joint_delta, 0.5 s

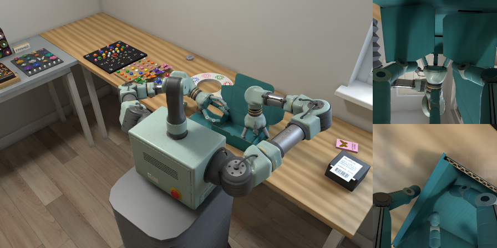R joints 102 20 -106 106 127 -100 24, 454 -83 33, 0 -13 -99, 0 99 -13, 56, tips 0 -35 147, 31 18 147, -31 18 147. L joints 59 55 -67 104 -53 56 32, 455 95 98, -3 -97 -24, 85 10 -52, 64, tips 0 40 146, 35 -21 147, -35 -20 147. Torso joints 247. Base. Camera -519 -487 1032, 58 48 -66, 62 -78 -3

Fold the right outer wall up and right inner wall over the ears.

R486527521513482521483489t500505500i495497499m506496500 L496495498501497491498505t500502500i510505500m500500500 B500500500
